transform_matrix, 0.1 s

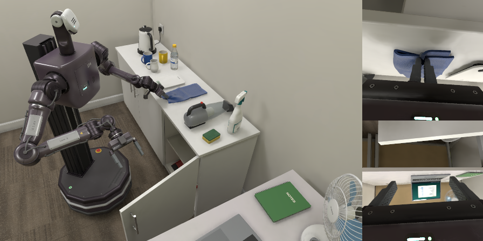R 508 -291 876, 71 -41 -57, 50 87 0, 110. L 429 424 756, 48 48 -73, -71 71 0, 6. Camera 952 -1011 1802, -21 74 -64, 96 29 2
right matrix: -0.498 0.497 0.711 0.508 0.287 0.868 -0.405 -0.291 -0.818 0.002 -0.575 0.876; gripper: 0.110
left matrix: -0.517 -0.709 0.480 0.429 -0.523 0.705 0.479 0.424 -0.678 -0.003 -0.735 0.756; gripper: 0.006

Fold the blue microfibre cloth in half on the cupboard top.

right matrix: -0.498 0.497 0.711 0.508 0.288 0.868 -0.405 -0.290 -0.818 0.003 -0.575 0.876
left matrix: -0.520 -0.709 0.478 0.424 -0.523 0.706 0.478 0.419 -0.676 -0.002 -0.737 0.755; gripper: 0.004
